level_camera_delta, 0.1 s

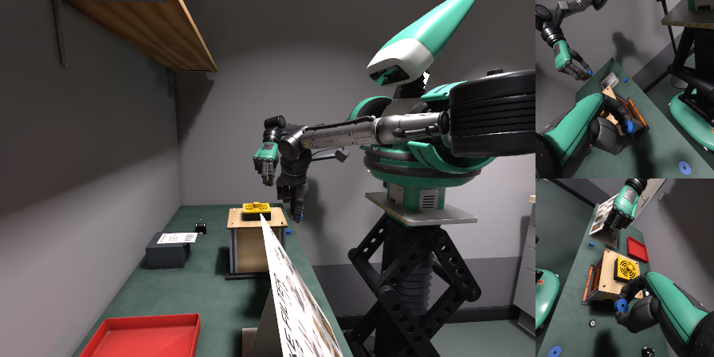R 9 212 969, 0 100 1, -30 1 -95, 20, tips 14 29 124, 24 64 125, 7 63 125, -10 43 56, -22 41 51. L 76 242 699, -1 100 0, -2 0 -100, 20, tips 15 -28 124, 24 -63 125, 6 -63 125, -10 -43 56, -22 -42 51. Base. Camera 450, 0 21 98, 100 0 0

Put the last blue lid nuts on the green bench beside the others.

R540531525500504498485t502514496i499493498m500494498r500500500l500500500 L514527475500489499485t503484496i498508497m500504499r500500500l500500500
